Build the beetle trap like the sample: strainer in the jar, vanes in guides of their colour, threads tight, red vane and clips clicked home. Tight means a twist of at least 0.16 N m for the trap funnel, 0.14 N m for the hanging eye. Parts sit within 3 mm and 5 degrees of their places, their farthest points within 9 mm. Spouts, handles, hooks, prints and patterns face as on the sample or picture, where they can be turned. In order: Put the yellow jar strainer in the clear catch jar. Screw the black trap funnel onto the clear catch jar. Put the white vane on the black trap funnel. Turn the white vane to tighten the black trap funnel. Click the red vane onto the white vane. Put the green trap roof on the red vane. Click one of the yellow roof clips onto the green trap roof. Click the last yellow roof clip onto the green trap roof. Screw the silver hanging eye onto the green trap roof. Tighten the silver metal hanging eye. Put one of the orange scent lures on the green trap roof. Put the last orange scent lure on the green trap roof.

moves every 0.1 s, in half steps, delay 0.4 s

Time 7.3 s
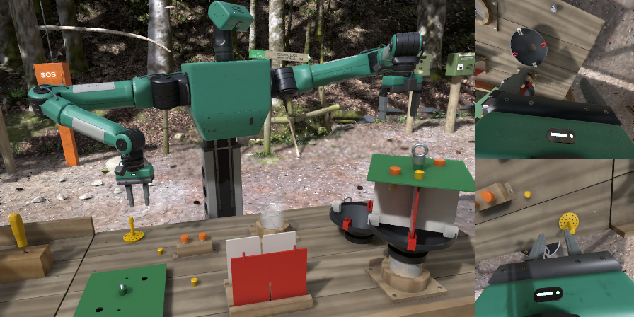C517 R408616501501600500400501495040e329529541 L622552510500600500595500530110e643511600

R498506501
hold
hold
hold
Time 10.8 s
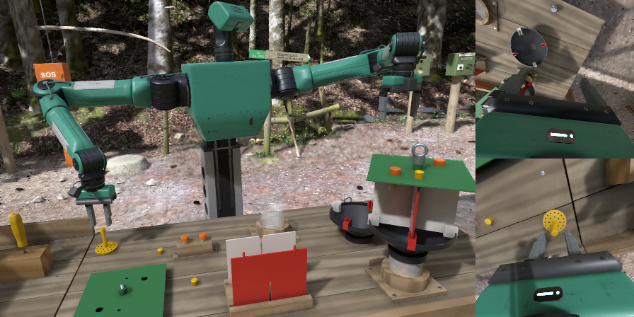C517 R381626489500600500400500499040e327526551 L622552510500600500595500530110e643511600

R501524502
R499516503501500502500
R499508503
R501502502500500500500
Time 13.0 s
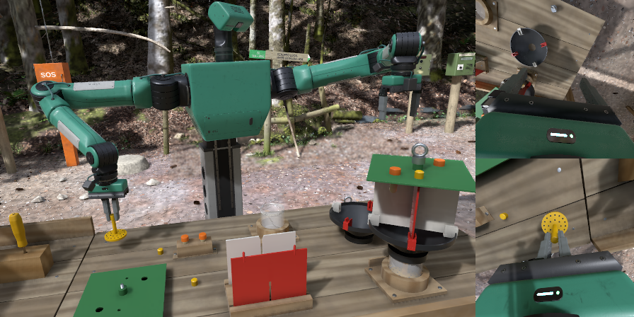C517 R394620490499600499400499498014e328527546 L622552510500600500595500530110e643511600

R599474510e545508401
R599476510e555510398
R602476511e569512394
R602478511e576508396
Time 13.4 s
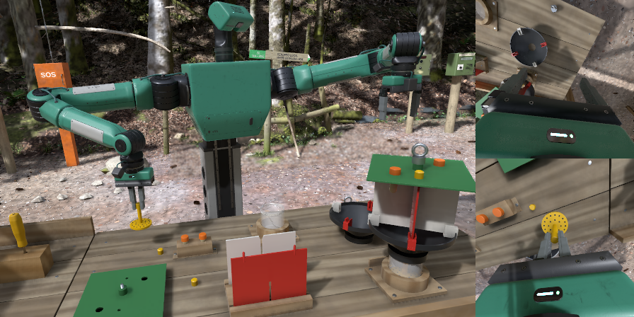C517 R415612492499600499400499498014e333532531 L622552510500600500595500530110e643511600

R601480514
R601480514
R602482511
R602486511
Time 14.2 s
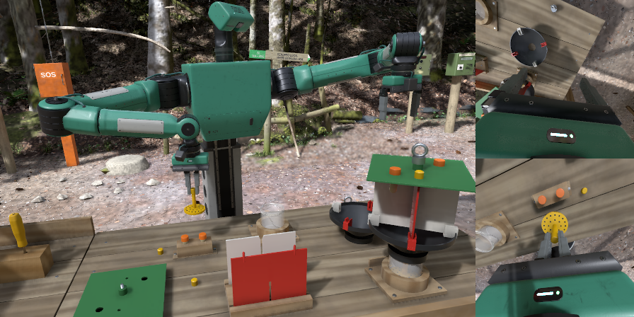C517 R460603497499600499400499498014e365536489 L622552510500600500595500530110e643511600

R601492514e612506467
R602492513e611504474
R601494514e608506482
R598496513e605506490
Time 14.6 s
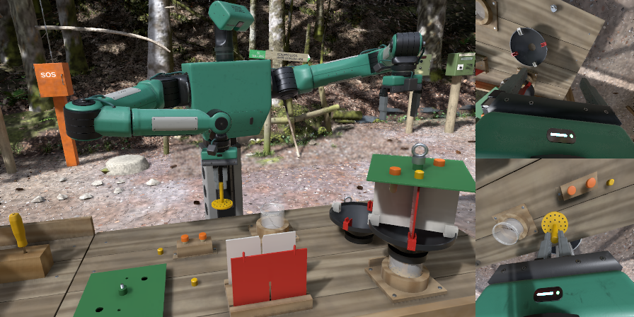C517 R483601499499600500400499498014e391537475 L622552510500600500595500530110e643511601

R591500512e595508497
R582504511e584510501
R554508508e556508503
R528510505
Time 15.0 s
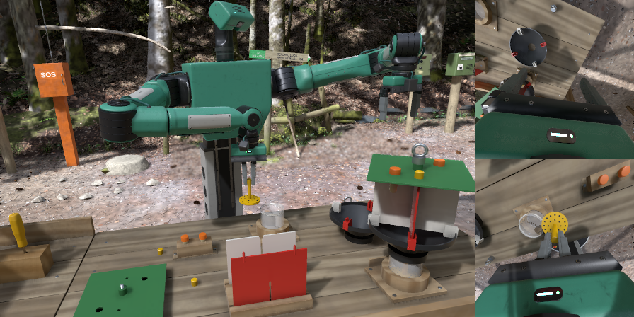C517 R505600502499600500400499498014e416538469 L622552510500600500595500530110e643511601

R507508501
R498506501
hold
hold
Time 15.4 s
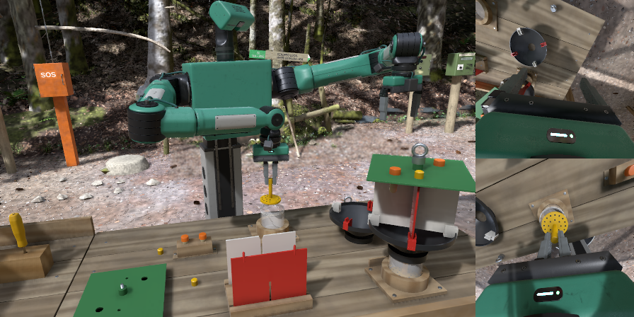C517 R521601504499600500400499498014e434539469 L622552510500600500595500530110e643510601

hold
hold
hold
R494498501
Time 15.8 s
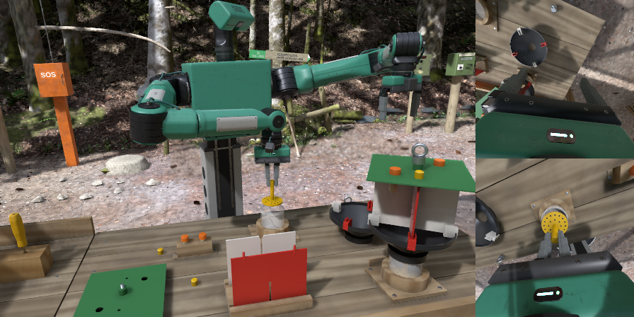C517 R522602504500600500400500498014e435540470 L622552510500600500595500530110e643510601

hold
hold
hold
R496510502
R496524502
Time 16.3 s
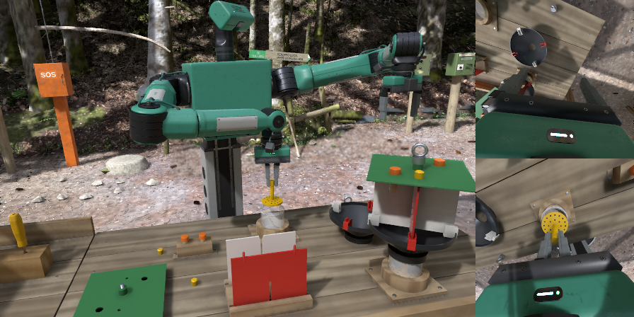C517 R521602504500600500400500498014e435540470 L622552510500600500595500530110e643511601

R498536501
R498544501
R496560502499500498500
R496572502
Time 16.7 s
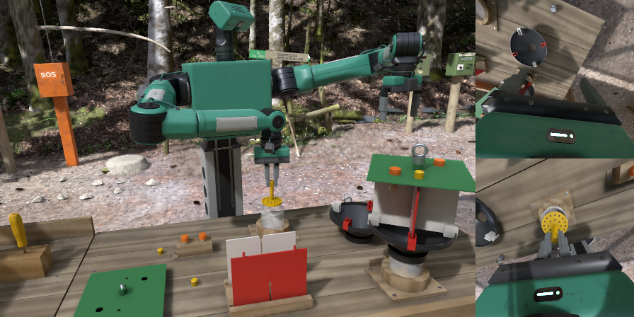C517 R521603504500600500400500498014e435541470 L622552510500600500595500530110e643510601

R498568501
R498558501
R496542502
R496526502500500500512
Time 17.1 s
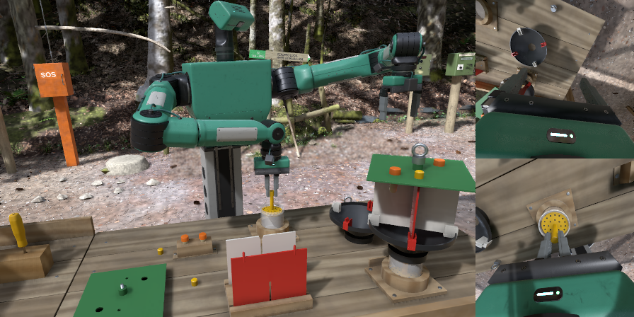C517 R521614504500600500400500498014e435547470 L622552510500600500595500530110e643510601

R498510501
hold
hold
hold
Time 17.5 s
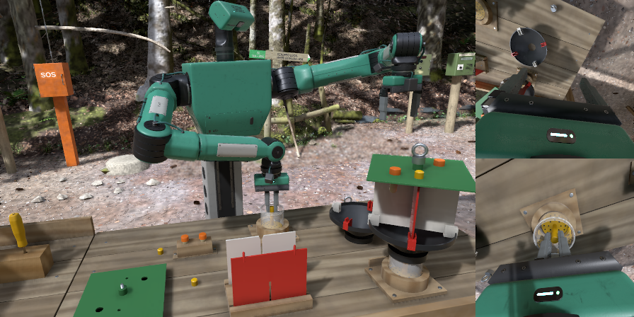C517 R521627504500600500400500498014e435554472 L622552510500600500595500530110e643510601

hold
R498486501 L492510501500506500500
R498470501 L487526501500514500500
R496450502 L483550501500522500500
R493438499500504500500 L478568501500530500490
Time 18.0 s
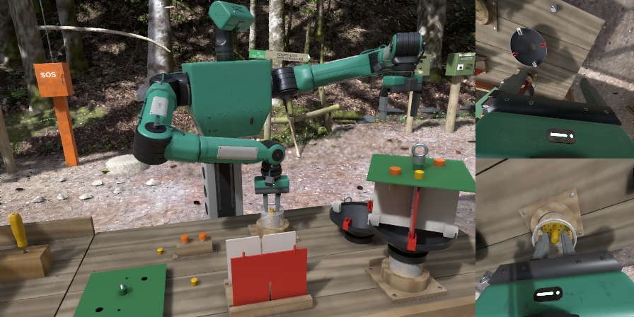C517 R521628504500600500400500498026e435554472 L622552510500600500595500530110e643511601

R469444481500514500500 L474574501500536500500
R443460462500524500500 L473574499499536498479
R425472446500530500500 L472574497499538498500e501512488
R418480440502532499500 L473572499498538501481e500512485
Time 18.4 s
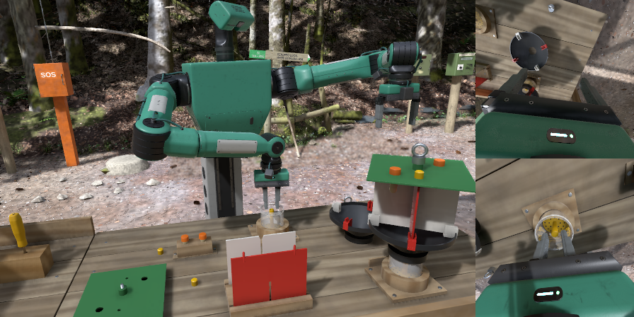C517 R521621504500600500400500498026e435551472 L620561510499600500598500517109e643512600

R417484437500532500500 L478574501498536501500e500516485
R417486437500532500500 L479578503500536500482
R417490437500532500500 L478578501500538500500
R415492438500532500503 L478580499500538500496
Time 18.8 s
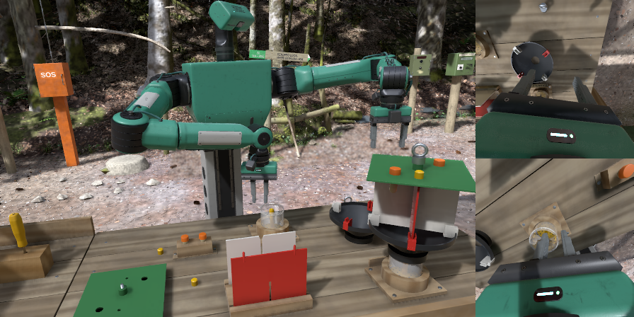C517 R509613495500600500401500517026e422546470 L614578510500600500599500489069e644516598

R415494438500532500500 L480580500500538500500
R416496435498534501500 L480578500500538500500e497518469
R418498434498534501500 L482576499498536501500e496518471
R418502434500534500500e438490528 L485574500498534501500e496520471
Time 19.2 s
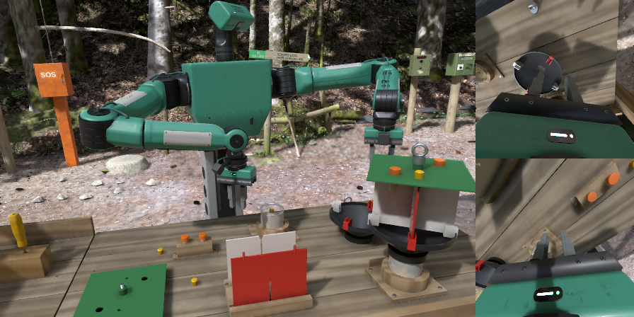C517 R491610480501600500409501540028e401543473 L610595510500600500592501462038e644520595

R421506437500534500500 L489554500499528498500
R423504436500536500500 L494532501499518498500
R420510440500536500500 L497518503500508500500
R420508440498534501500 L499508503
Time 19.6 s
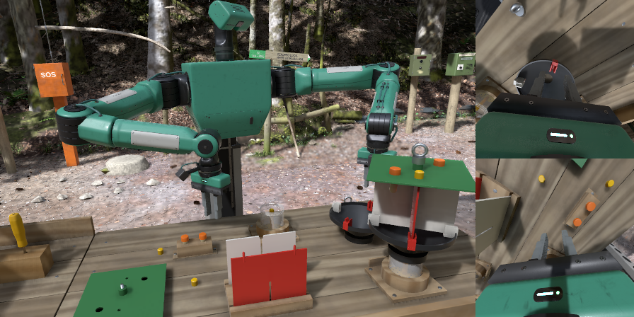C517 R473610466501600500422501562029e383540479 L606613509499600500578501437038e643525590

R422506445498532501500
R428502452500528500500
R448500467500520500500
R469500481498512501500
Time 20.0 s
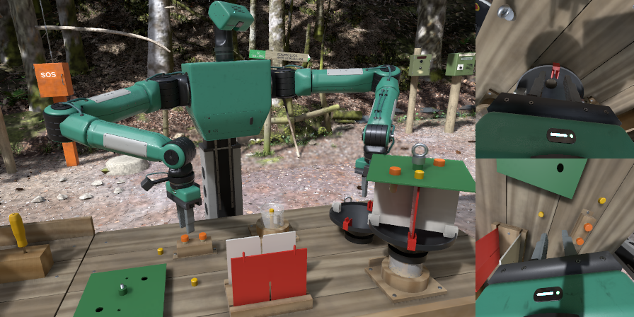C517 R456612451501600500441501581029e371539485 L605620509500600501570501429038e643528586

R485500491
R492498497500502500500
hold
hold
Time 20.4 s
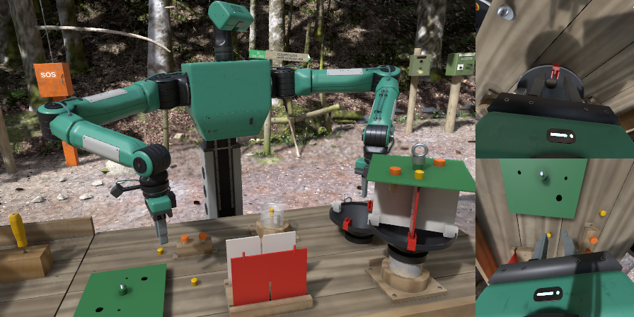C517 R442613442501600500457501590029e364539490 L605620509500600500570501429038e642528586

hold
hold
R501498502 L499498503
R503498503 L498498505
hold
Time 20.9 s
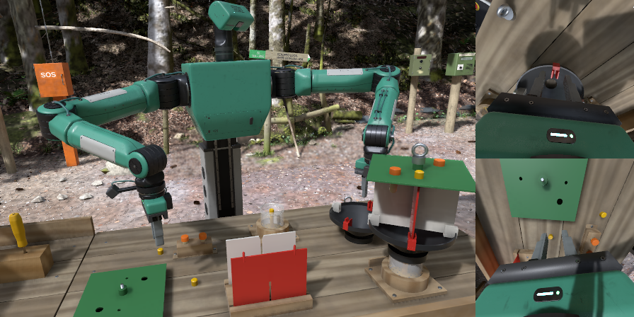C517 R441613441501600500459501591029e363539491 L605620509500600500570501429038e642528586

R501498502
hold
hold
L500510500
L502522499
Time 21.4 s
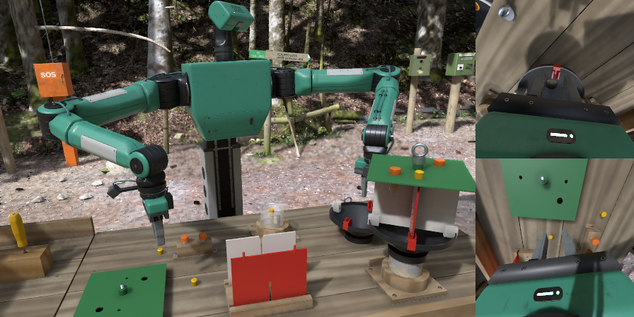C517 R442613441501600500459501591029e364539490 L605620509500600500570501429038e643528587

L501528502498500501500
L501526502
L501514502
hold
hold
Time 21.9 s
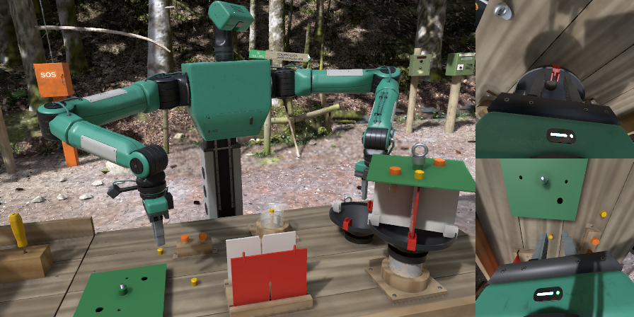C517 R442613441501600500459501591029e364539490 L605624509499600500570501429038e642529586

L501498502499500498462
hold
L499498503500500500500
hold
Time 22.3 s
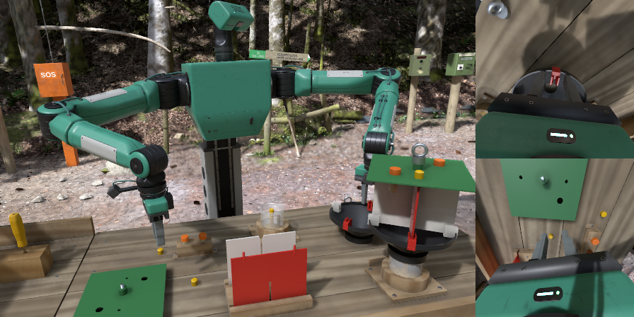C517 R442613441501600500459501591029e364539490 L606627509499600500570500429038e642531585

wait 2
L499486503
L496470502
Re504502498 L481448502500490500500e501480502
Re502502499 L462432504498480501500e499474498
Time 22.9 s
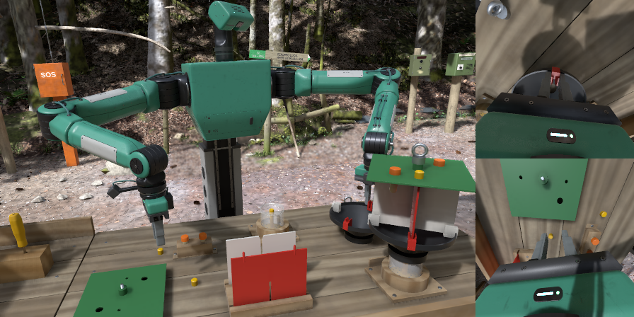C517 R442613441501600500459501591029e364539490 L606627509500600499570500429015e642531585

L442426507498474501500
L426430511501470502500
L415438512501470502500
L410448514500472500500
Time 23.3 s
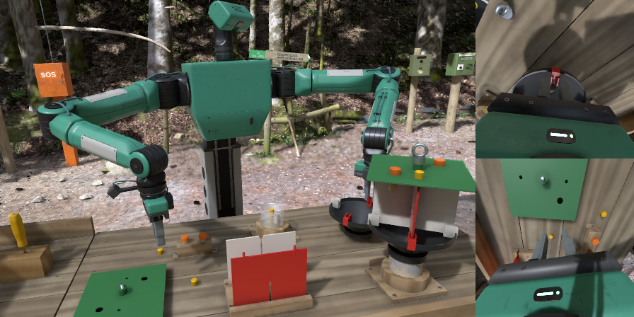C517 R442612441501600500459500591029e364539491 L604621509500600500572500431015e642528586

L406456516500474500500e484482450
Re506494493 L403462518499472503500e482478445
L399466519499472503500e476482438
L399470519499474503500e471486432
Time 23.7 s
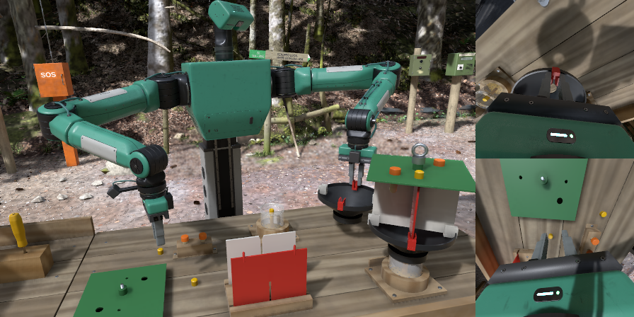C517 R442613441501600500459501591029e364539491 L589606511500600500586500448015e642524584

L400478521501474502500e466488425
L399482519501472502500e459490420
L397484520498472501500e451492415
L396488523498474501500e446494415
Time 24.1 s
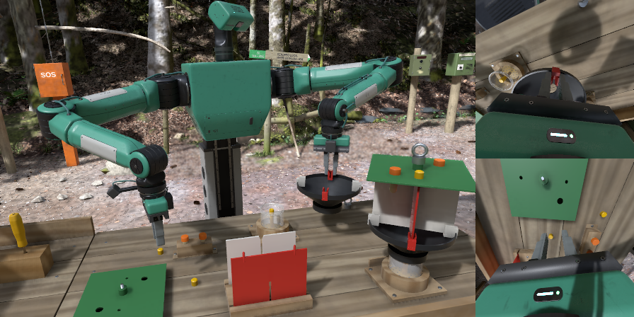C517 R442612441501600500459501591029e364538490 L568598515500600500594500467015e638519572

L396492523499474503500e437496414
L399498524501472502500
L407504522500472500500
L419510519498474501500
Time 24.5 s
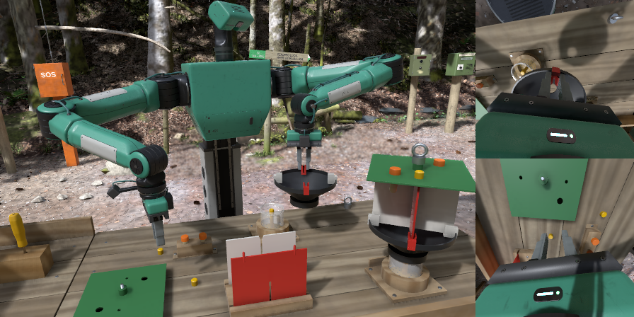C517 R442613441501600500459501591029e364538490 L546594519501600500599499487015e629517555

L445514514499482503500
L474514510499492503500
L494510505
L501506502
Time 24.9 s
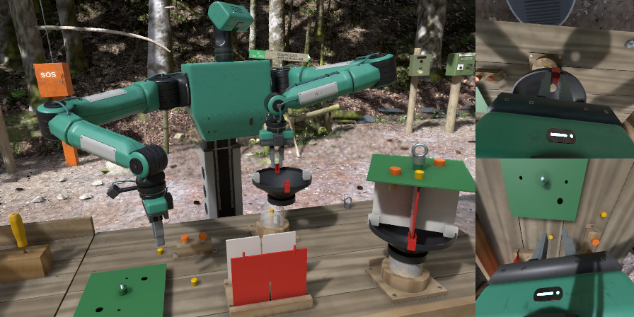C517 R441613441501600500459501591029e364538490 L525594523501600500600499508015e613516535

hold
hold
hold
hold
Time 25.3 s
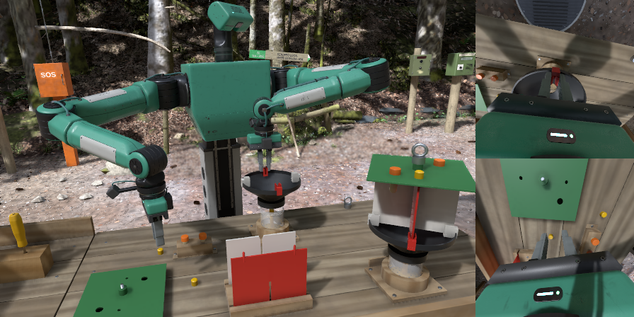C517 R441613441501600500459501591029e364538490 L517597525500600500599500516015e607520529

hold
hold
hold
L503498503
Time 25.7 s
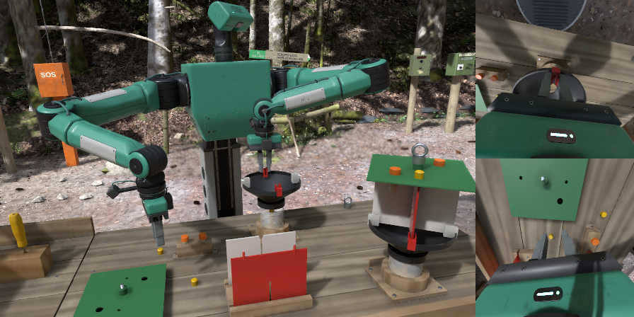C517 R441613441501600500459501591029e364538490 L517597525500600500599500516015e607520529

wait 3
L502504504499500498500
L503510503
L503510503499498498500
L502506504
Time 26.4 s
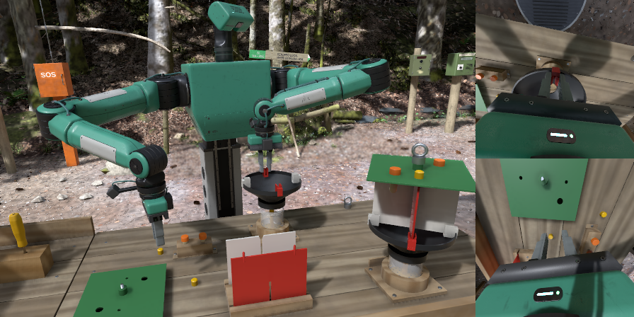C517 R441613441501600500459501591029e364539490 L517597525500600500599500516015e607520529

hold
hold
hold
L503504501
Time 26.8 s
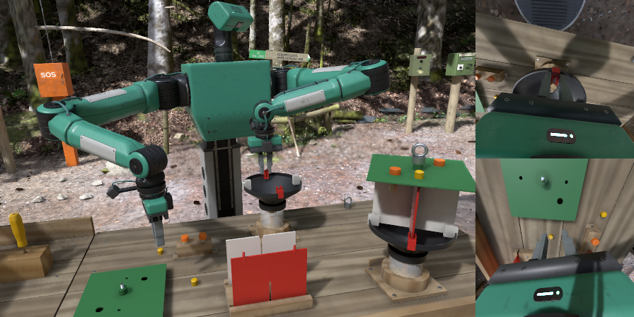C517 R441613441501600500459501591029e364539490 L517599525501600500599499517015e607521529

L503510501
L502514504500502500500
L502514504500502500519
hold
hold
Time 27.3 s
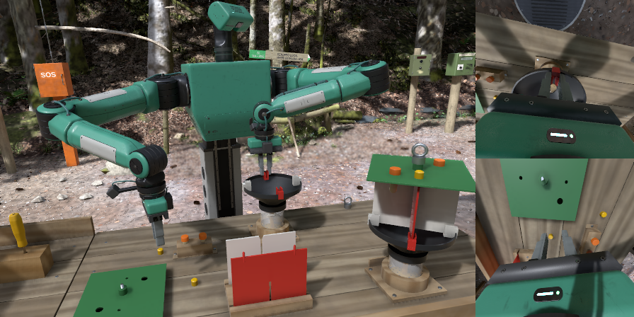C517 R441613441501600500459501591029e364538490 L517601525501600500599499517015e606521528

hold
hold
hold
hold
